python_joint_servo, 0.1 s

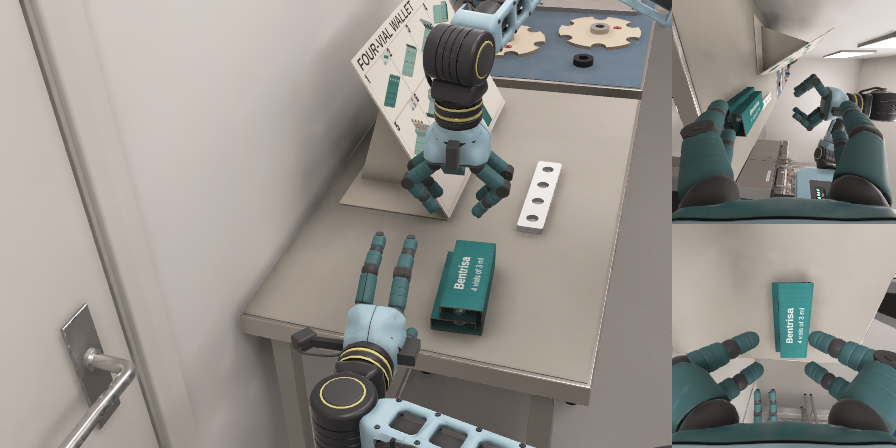R joints 118 41 -116 108 108 -77 -110, 450 -151 142, 1 0 -100, -98 17 -1, 44, tips 19 -30 114, 19 30 114, -19 30 114, -19 -30 114. L joints 54 29 -57 64 142 -73 88, 527 15 136, -17 -98 -9, -2 -9 100, 112, tips 19 66 131, 19 -66 131, -19 -66 131, -19 66 131. Torso joints 677. Base. Camera 471 761 765, 13 -81 -57, -99 -10 -8
right.servo_j([2.058, 0.718, -2.020, 1.884, 1.879, -1.352, -1.916])
right.gripper.move(0.044)
right.move_thumb(0.019, -0.030, 0.114)
right.move_index(0.019, 0.030, 0.114)
right.move_middle(-0.019, 0.030, 0.114)
right.move_ring(-0.019, -0.030, 0.114)
left.servo_j([0.934, 0.501, -0.997, 1.116, 2.474, -1.274, 1.538])
left.gripper.move(0.112)
left.move_thumb(0.019, 0.066, 0.131)
left.move_index(0.019, -0.066, 0.131)
left.move_middle(-0.019, -0.066, 0.131)
left.move_ring(-0.019, 0.066, 0.131)
torso.move(0.677)
base.move(0.000, 0.000, 0.000)

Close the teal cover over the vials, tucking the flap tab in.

right.servo_j([2.060, 0.718, -2.019, 1.886, 1.882, -1.357, -1.916])
left.servo_j([0.934, 0.501, -0.996, 1.117, 2.474, -1.274, 1.537])
left.move_index(0.019, -0.067, 0.131)
